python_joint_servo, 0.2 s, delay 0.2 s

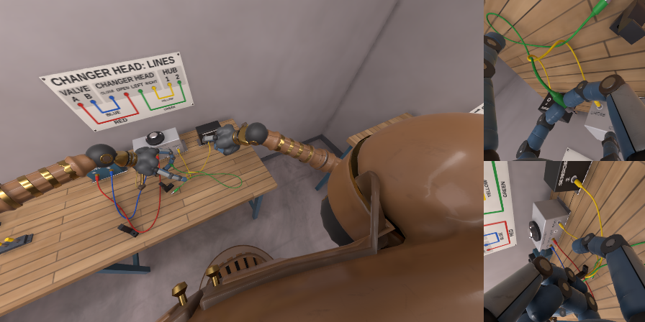R joints 77 51 -99 136 36 -62 -108, 640 -135 222, 66 45 -60, -75 40 -52, 0, tips 0 28 137, 30 0 179, 0 -24 92, -29 0 179. L joints 54 83 -108 111 90 -38 -21, 659 82 150, 17 -60 -78, -22 75 -62, 5, tips 0 12 161, 115 0 177, 0 -12 162, -123 0 175. Torso joints 393. Base. Camera 102 -32 808, 52 -25 -81, -44 -90 0
right.servo_j([1.336, 0.895, -1.728, 2.368, 0.636, -1.074, -1.894])
right.gripper.move(0.000)
right.move_thumb(0.000, 0.028, 0.137)
right.move_index(0.030, 0.000, 0.179)
right.move_middle(0.000, -0.024, 0.092)
right.move_ring(-0.029, 0.000, 0.179)
left.servo_j([0.942, 1.453, -1.892, 1.941, 1.574, -0.671, -0.372])
left.gripper.move(0.005)
left.move_thumb(0.000, 0.012, 0.161)
left.move_index(0.115, 0.000, 0.177)
left.move_middle(0.000, -0.012, 0.162)
left.move_ring(-0.123, 0.000, 0.175)
torso.move(0.393)
base.move(0.000, 0.000, 0.000)

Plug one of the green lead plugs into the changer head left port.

right.servo_j([1.211, 0.744, -1.764, 2.386, 0.439, -1.143, -1.790])
right.move_thumb(0.000, 0.034, 0.122)
right.move_middle(0.000, -0.022, 0.103)
right.move_ring(-0.030, 0.000, 0.178)
left.servo_j([0.923, 1.333, -1.790, 1.754, 1.881, -0.838, -0.916])
left.gripper.move(0.000)
left.move_thumb(0.000, -0.003, 0.148)
left.move_index(0.116, 0.000, 0.177)
left.move_middle(0.000, 0.012, 0.141)
left.move_ring(-0.130, 0.000, 0.170)
